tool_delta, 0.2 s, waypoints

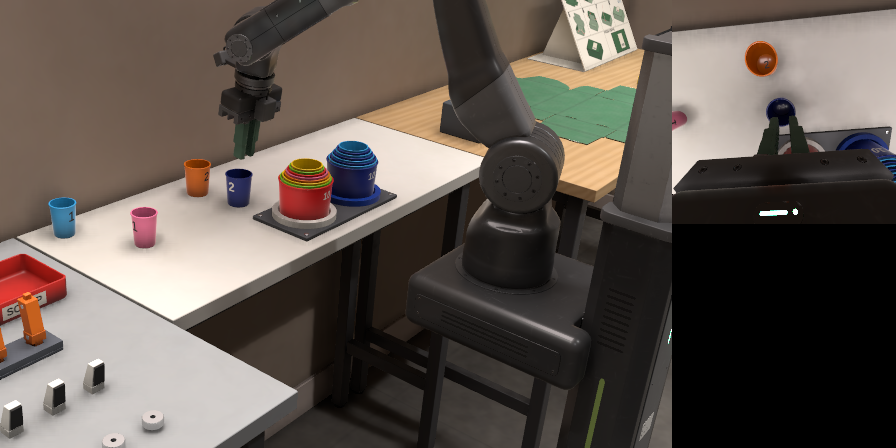R -130 572 1513, -12 99 10, 62 0 79, 14. Base. Camera 1478, 3 42 91, 100 -6 0

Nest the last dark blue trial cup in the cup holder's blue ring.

R502494520501501500500 B500500500
